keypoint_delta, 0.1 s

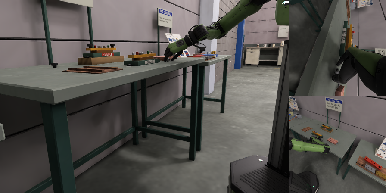R 141 71 1172, -35 66 67, -88 1 -47, 20, tips 15 22 124, 15 71 125, 6 44 74, -10 40 66. Base. Camera 944, -1 24 97, 100 2 0

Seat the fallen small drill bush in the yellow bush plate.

R500496500504498503496498499t500500500i500500500m500500500r500500500 B500500500
